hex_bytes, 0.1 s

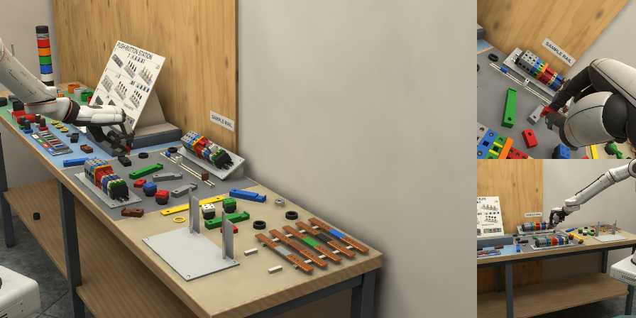R -348 631 1798, 31 93 21, 78 -37 50, 0, tips 29 74 171, 30 99 181, 9 61 105, -14 57 94, -30 56 85. Base. Camera 1532, 0 34 94, 100 0 0

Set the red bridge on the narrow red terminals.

80F7117EB7EA8007E5FFF800800800800800800800800800800800800800800800800800800
